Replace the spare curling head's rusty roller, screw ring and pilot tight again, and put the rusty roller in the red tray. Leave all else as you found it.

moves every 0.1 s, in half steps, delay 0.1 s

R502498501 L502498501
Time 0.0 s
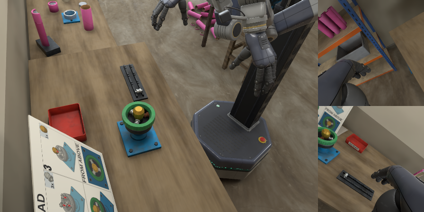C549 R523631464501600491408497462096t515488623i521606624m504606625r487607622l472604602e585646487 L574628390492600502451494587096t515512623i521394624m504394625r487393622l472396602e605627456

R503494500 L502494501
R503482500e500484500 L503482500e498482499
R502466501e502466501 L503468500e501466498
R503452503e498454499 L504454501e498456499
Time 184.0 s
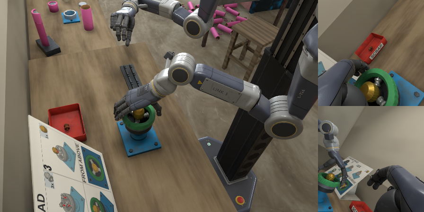C549 R480643453494565425477426437054t515512625i524581625m506582625r490540566l478539559e549631468 L496664383501600501600499507096t515518619i521388621m504387622r488387618l472390598e594632358

L497500501498400499500
L498500499500394500500
L497498497500392500500
L499498496499392497500
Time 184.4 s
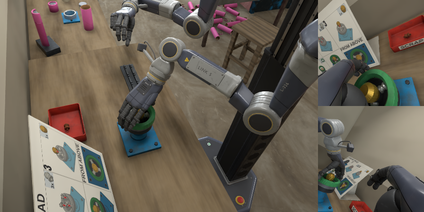C549 R480643453494565425477426437054t515512625i524581625m506582625r490540566l478539559e549631468 L495664383499600501567500574096t515518619i521388621m504387622r488387618l472390598e581631360

L501498496499392497500
L503498499499400497500
L503498499501422498500
L503496497501442498500e469476549
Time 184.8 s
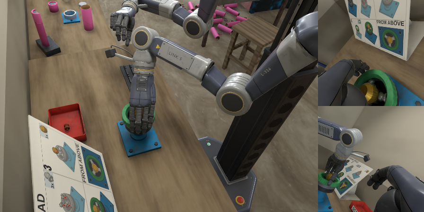C549 R480643453494565425477426437054t515512625i524581625m506582625r490540566l478539559e549631468 L494664383499600500497500600096t515518619i521388621m504387622r488387618l472390598e563624370

L505498497501466498500e490486543
hold
hold
hold
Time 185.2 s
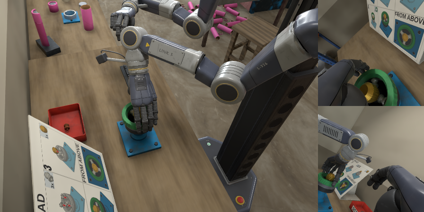C549 R480643453494565425477426437054t515512625i524581625m506582625r490540566l478539559e549631468 L495664382500600500476500597096t515518619i521388621m504387622r488387618l472390598e559621377

Lt500500501i500502501m500503502r500503502l500503502
Lt500492505i500510505m500511504r500511503l500509506
Lt500490505i500510505m500512503r500512503l500510506
Lt500491503i500507502m500501500r500505502l500504503
Lt500490502i499504501m500501500r500500501
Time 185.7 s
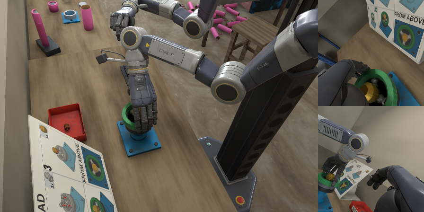C549 R480643453494565425477426437054t515512625i524581625m506582625r490540566l478539559e549631468 L495664382500600500477500597096t515515622i521393624m504394625r488396621l472397603e559621377

L502500501500506500500t500474504i499512503m500505501
L502500501500524500500t501460503i499520504m500511502
L502502501500546500500t501460502i499521504m500511501
L504502501502572501500t501458503i499524505m500514502r500503500l500502501
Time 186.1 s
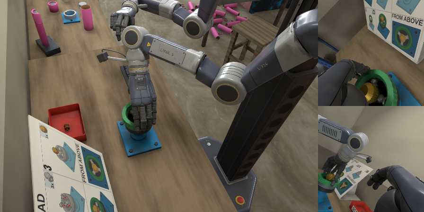C549 R480643453494565425477426437054t515512625i524581625m506582625r490540566l478539559e549631468 L495663382500600500484500599096t515512623i521392623m504394625r488396622l472397603e560622376

L504502501502596501500t501462503i499521505m500513501
L504504501500606500500t500468504i500518505m501511502
L506504502500608500500t500469504i500515504m501508501r500503500
L508504503501610498500t500471505i500514504m501507501
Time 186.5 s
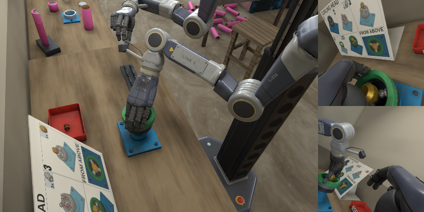C549 R480643453494565425477426437054t515512625i524581625m506582625r490540566l478539559e549631468 L495663383500600500547500588096t515513622i521394624m504395625r487398622l472399604e573629367

L508504501500608500500t500471505
L509504499500602500500
L509504499500598500500t500469505
L508504496500594500500t501457503i499520504m500511501r500504501
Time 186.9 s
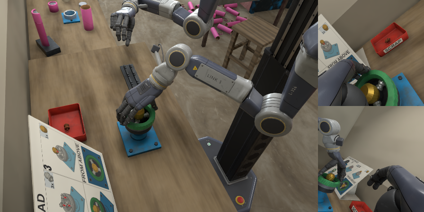C549 R480643453494565425477426437054t515512625i524581625m506582625r490540566l478539559e549631468 L495663384500600500596500528096t515514622i522394624m504395625r487399622l472399604e590633359

L508504496500590500500t501455503i499521504
L506504494500590500500t500458503
L504504493500594500500t500462504i499518504m500510501
L504504493500600500500t499465504i499517504m500509501r501503500
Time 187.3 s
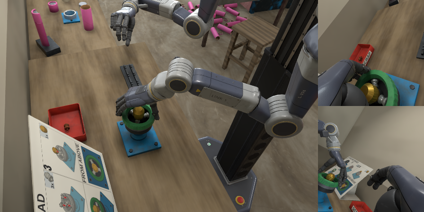C549 R480643453494565425477426437054t515512625i524581625m506582625r490540566l478539559e549631468 L496663384500600500592500461096t516513623i521394624m504395625r487399622l472399604e592633359

L504504493500604500500t499467504i499516504m501508501
L503504492500606500500t499458503i499520504m501510500
L503504492500608500500t498456503i499521505m501511501
L501504492500610500500t498458503i499520504m500510500
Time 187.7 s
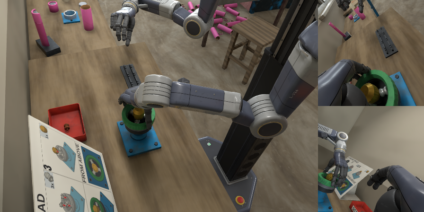C549 R480643453494565425477426437054t515512625i524581625m506582625r490540566l478539559e549631468 L497663383500600500539500408096t516514622i522394624m504396626r488399622l472399604e578631356

L499504491500610500500t498462504i498518504m500509501r500502501
L498504493500608500500t497465504i498516504m500508501
L498504493500608500500t497468504i498515504m500508501r500503501
L496504494500608500500t496469504m500507501
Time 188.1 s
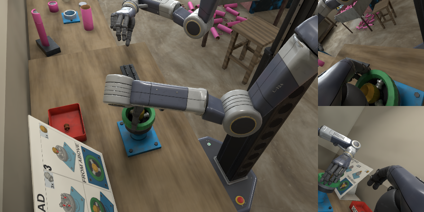C549 R480643453494565425477426437054t515512625i524581625m506582625r490540566l478539559e549631468 L497663382500600500460500408096t516513622i522394624m504395625r488399622l472399604e557622352

L495504496500608500500t496470504r500502500
L495504496499604502500i499515504
L496504499499586502500
L496504499500564500500r501504501e468466513
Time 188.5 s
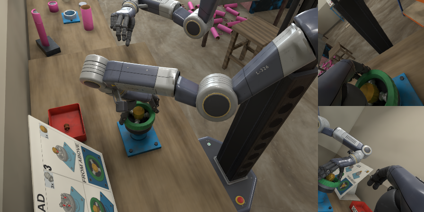C549 R480643453494565425477426437054t515512625i524581625m506582625r490540566l478539559e549631468 L497663381500600500407500464096t515513623i522393624m504395625r487398622l472399604e542610354

L498504499500536500500
hold
hold
Lt499479504i499511503m500506500r500502501
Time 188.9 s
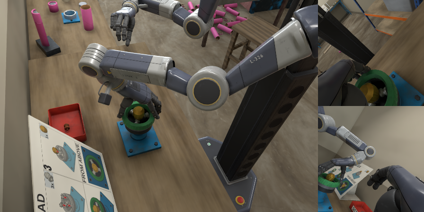C549 R480643453494565425477426437054t515512625i524581625m506582625r490540566l478539559e549631468 L496663381500600500400500494096t515513623i522393624m504394625r488398622l472399604e538605356

Lt500494502i500503501m500502500r500501500
Lt500501500i500499500m500499500r500499500l500499499
Lt500502499i500497499m500497499r500498500l500497498
L500502500500498500500t500502499i500496498m500496498r500497500l500496497
L500500500500494500500t500503499i499496498m500496498r500495499l500495497
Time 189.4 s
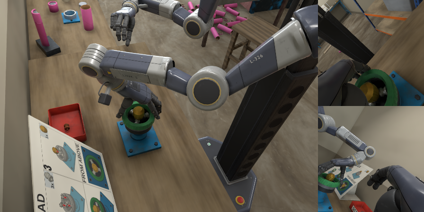C549 R480643453494565425477426437054t515512625i524581625m506582625r490540566l478539559e549631468 L496664381500600500400500494096t515516621i522391623m505392625r488396622l472397603e538606356

L503500499499476502500t500507496i499492495m500494496r500492496l500493495
L504500499499454502500t500503498i498490494m500497499r500493497l500495497
L506500500502426501500t500501499i498490493
L506500500502406501500i499495496r500498499
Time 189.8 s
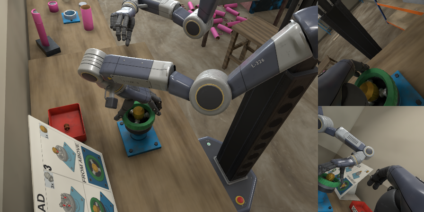C549 R480643453494565425477426437054t515512625i524581625m506582625r490540566l478539559e549631468 L496664382500600500405500469096t515522619i521385620m505387622r488388619l471390598e539607355

L506498500500396500500t500498500i500501500
L506498500500392500500
L506500502500392500500
L505500504500394500500
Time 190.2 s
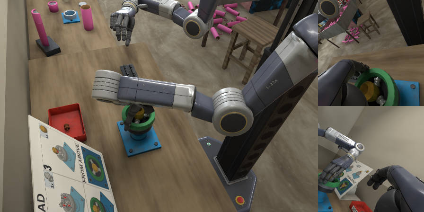C549 R480643453494565425477426437054t515512625i524581625m506582625r490540566l478539559e549631468 L497664382500600500455500411096t515519619i521388622m505387622r488387618l471390598e553619350

L503498503500394500500
L501498503500392500500i501496497
L501500503500392500500i501496497
L501500503502394501500i501496497
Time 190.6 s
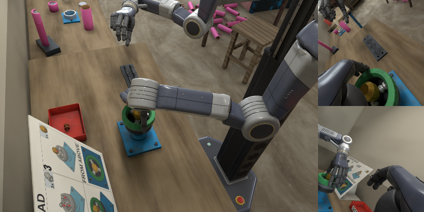C549 R480643453494565425477426437054t515512625i524581625m506582625r490540566l478539559e549631468 L497664383500600500543499410096t515519619i521388622m505387622r488387618l472390598e579631355

L501500503502398501500i500496497
L499500504500402500500i500496497
L499500504498406499500i500497497
L499500504497410501500i500497498
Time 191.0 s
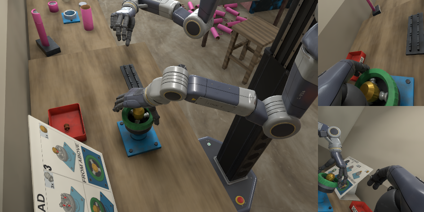C549 R480643453494565425477426437054t515512625i524581625m506582625r490540566l478539559e549631468 L496664383501600500590500456096t515519619i521388622m505387622r488387618l472390598e591633358

L499500504499410502500i500497498
L499500502500408500500i500497498
L497500501500406500500
L498500499498402499500
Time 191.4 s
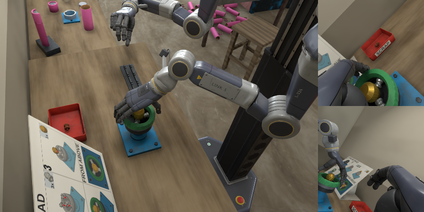C549 R480643453494565425477426437054t515512625i524581625m506582625r490540566l478539559e549631468 L496664383500600501597500523096t515519619i521389622m505387622r488387618l472390598e593633358

L496500499498396499500
L499500497499392497500
L499498496499392497500
L501498496499392497500
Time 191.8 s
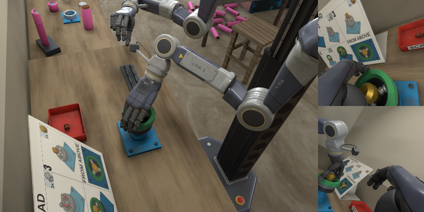C549 R480643453494565425477426437054t515512625i524581625m506582625r490540566l478539559e549631468 L495664383499600501553500585096t515519619i521389622m505387622r488387618l472390598e577630363

L503498497501396498500
L503498499501416498500
L503496499499438497500e459470539
L504498499501466498500
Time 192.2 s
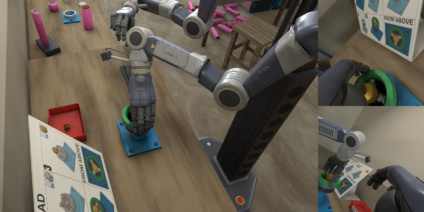C549 R480643453494565425477426437054t515512625i524581625m506582625r490540566l478539559e549631468 L494664382499600500486500599096t515519619i521389622m505387622r488387618l472390598e561623373

L504498499500488500500i500496497
Li500495497
Li500495496
Lt500497502i500504502m499505502r500502502l500503502
Lt500489505i500510504m499513503r500511504l501510506
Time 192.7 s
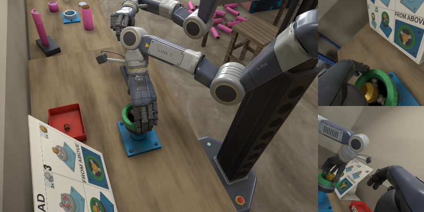C549 R480643453494565425477426437054t515512625i524581625m506582625r490540566l478539559e549631468 L495664382500600500476500597096t515519619i521388622m505387622r488387618l472390598e558621376

L503500499t500489505r500512503
Lt500490503i500503501m500504501r500507502l500503502
Lt500489502i500508502m501500500r500502500l500501501
L502502501500502500500t501473504i500516505m500505501
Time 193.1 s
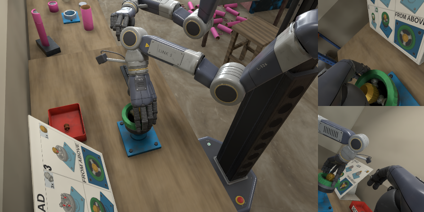C549 R480643453494565425477426437054t515512625i524581625m506582625r490540566l478539559e549631468 L495664382500600500476500597096t515515622i521393624m504395625r488398621l472399604e559621376

L502500501500506500500t501459502i499525505m500510501
L502500501500522500500m500511501r500501500
L502500501500542500500t501459502i499526505m500513501r500508502l500501501
L503500499502570501500t500468503i500522505m501512502
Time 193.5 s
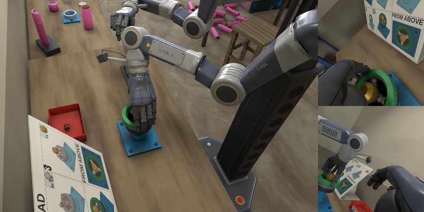C549 R480643453494565425477426437054t515512625i524581625m506582625r490540566l478539559e549631468 L495664383500600500483500599096t515511623i521393624m504394625r487397621l472399604e560622375

L502502501500594500500t500471503i500520505m501511502r501507501
L504502501500606500500t500473503i500518504m501509501r501504501
L506502502500610500500t500473503
L506504502499608502500m500508501
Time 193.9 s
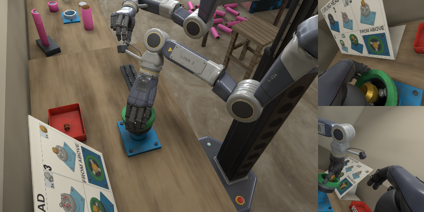C549 R480643453494565425477426437054t515512625i524581625m506582625r490540566l478539559e549631468 L495664383500600501545499589096t515512623i521394624m504394625r487398622l472400605e572629366

L504502499499608502500t498472503m500509501
L504502499499604502500
L505502497499596502500t498471503i499519504
L505502497499592502500
